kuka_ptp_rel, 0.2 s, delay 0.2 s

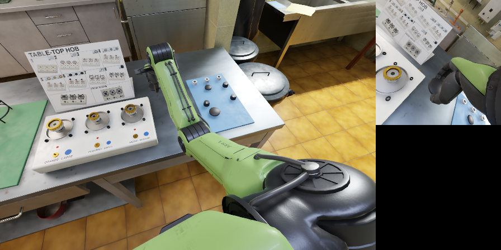R joints 45 -1 80 -88 -2, 683 -140 192, -1 0 -100, 100 4 0, 44, tips 15 17 124, 23 76 125, 6 76 125, -10 42 56. Torso joints 807. Base. Head -26 54. Camera 116 -31 672, 52 -25 -81, -44 -90 0

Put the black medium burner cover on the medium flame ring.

PTP_REL {A1 0.02, A2 0.03, A3 -0.08, A4 0.05, A5 0.01}
GRIP(28.6)
SET_base({forward -6.5, left -0.2, turn_left 3.94})
